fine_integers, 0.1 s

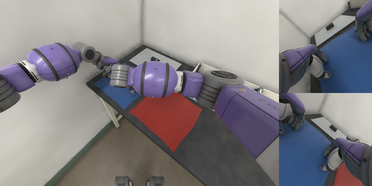R 520 20 15, 1 0 -100, 85 -52 0, 30, tips 14 23 124, 21 68 125, 4 69 125, -13 64 122. L 633 150 15, 0 0 -100, -79 62 0, 37, tips 15 -21 124, 21 -72 125, 4 -72 125, -13 -73 122. Base. Head 0 54. Camera 168 0 469, 58 0 -81, 0 -100 0
52009,2045,1469,27394,15365,125,3014,1400,2330,12406,2095,6822,12487,411,6865,12479,-1261,6427,12168,63324,14989,1503,-13717,28257,-20,3660,1505,-2089,12449,2116,-7247,12528,422,-7250,12516,-1285,-7304,12197,0,0,0,10,9492

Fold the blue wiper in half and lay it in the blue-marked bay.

52137,1901,1113,27442,15400,-12,0,1752,5194,11453,2044,5352,12033,411,6101,12221,-1263,6417,12170,63331,15079,998,-13695,28272,-2,1802,1504,-2681,12441,2115,-6752,12526,422,-6764,12513,-1285,-6724,12197,-5,0,1,8,9491
